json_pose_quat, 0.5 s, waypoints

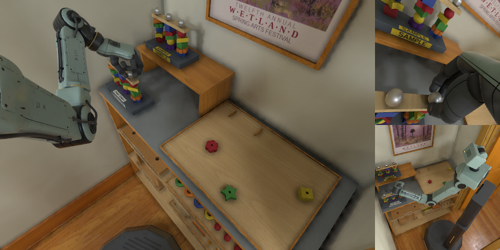R 605 205 179, 6 -7 -100, 58 -81 9, 19, tips 19 35 148, 31 72 150, 8 74 149, -14 50 73. Base. Camera 55 -283 678, 59 25 -76, 39 -92 0
{"arm": {"position": [0.605, 0.205, 0.179], "rotation": [0.043, 0.952, 0.303, 0.018], "gripper": 0.019, "thumb": [0.019, 0.035, 0.148], "index": [0.031, 0.072, 0.150], "middle": [0.008, 0.074, 0.149], "ring": [-0.014, 0.050, 0.073]}, "base": [0.000, 0.000, 0.000]}

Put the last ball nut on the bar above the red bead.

{"arm": {"position": [0.605, 0.205, 0.180], "rotation": [0.042, 0.959, 0.281, 0.013], "gripper": 0.004, "thumb": [0.020, 0.041, 0.148], "index": [0.030, 0.069, 0.149], "middle": [0.008, 0.071, 0.149], "ring": [-0.014, 0.051, 0.069]}}
